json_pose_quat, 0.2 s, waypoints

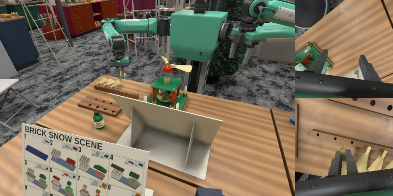R 559 -289 133, 6 2 -100, 52 -85 1, 11. L 411 310 313, 0 0 -100, 61 80 0, 70. Base. Camera 1243 337 606, -69 -44 -57, -52 85 -3
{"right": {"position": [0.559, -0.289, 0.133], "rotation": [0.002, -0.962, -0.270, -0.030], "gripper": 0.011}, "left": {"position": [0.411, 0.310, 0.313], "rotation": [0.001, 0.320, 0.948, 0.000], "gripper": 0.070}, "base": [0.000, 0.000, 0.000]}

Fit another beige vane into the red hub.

{"right": {"position": [0.564, -0.253, 0.168], "rotation": [0.008, -0.876, -0.482, -0.024], "gripper": 0.000}, "left": {"position": [0.412, 0.310, 0.312], "rotation": [0.001, 0.320, 0.948, -0.001]}}
